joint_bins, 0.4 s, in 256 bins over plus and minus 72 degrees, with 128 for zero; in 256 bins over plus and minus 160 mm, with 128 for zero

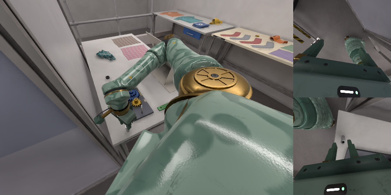R joints 86 64 -102 141 -138 96 150, 298 -236 928, 0 0 -100, 99 -17 0, 34. L joints -12 133 6 111 146 -74 43, 410 389 1099, 0 -1 -100, 0 -100 1, 110. Torso joints 349. Base. Head -62 48. Camera 99 -69 1383, 31 -59 -74, -88 -47 0

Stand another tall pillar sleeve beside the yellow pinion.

127 129 127 127 127 126 127 78 128 128 128 128 128 128 128 255 128 128 128 128 128 128
